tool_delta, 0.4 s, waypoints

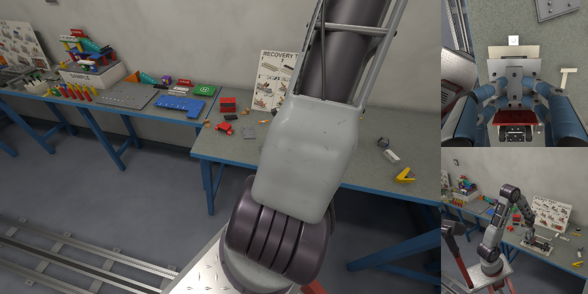R 274 520 523, 0 100 0, 24 0 97, 21, tips 18 -18 146, 18 19 146, -18 19 146, -18 -19 146. Base. Camera 1400, 0 73 68, 100 0 0

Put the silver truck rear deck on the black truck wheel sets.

R500500510500501500485t500525488i500464480m500463480r500536480 B500500500
